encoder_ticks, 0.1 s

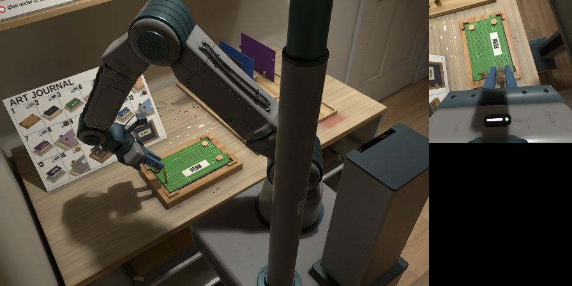R joints -48 35 -8 111 -21 64 -27, 395 185 125, -9 -59 -80, -99 15 0, 19. Torso joints 555. Base. Camera -352 448 863, 64 -39 -66, -56 -83 -5
1503,2451,1958,3312,1814,2779,1741,19,555,0,0,2048

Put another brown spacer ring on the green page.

1498,2460,1962,3296,1820,2790,1748,0,555,0,0,2048
